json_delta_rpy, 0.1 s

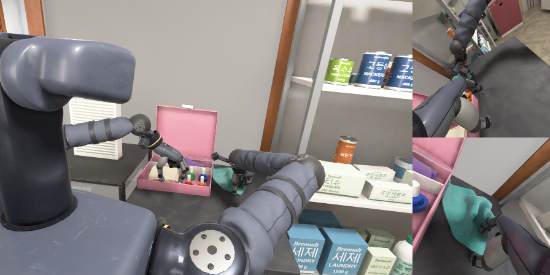R 697 -338 16, 3 -1 -100, 92 -39 4, 52, tips 15 13 124, 24 80 125, 7 81 125, -10 40 66, -21 39 60. L 533 -76 127, 1 -3 -100, -25 97 -4, 49, tips 15 -15 124, 24 -79 125, 6 -79 125, -10 -40 66, -22 -39 60. Base. Camera -184 -211 545, 94 3 -33, 7 -99 9

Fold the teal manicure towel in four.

{}
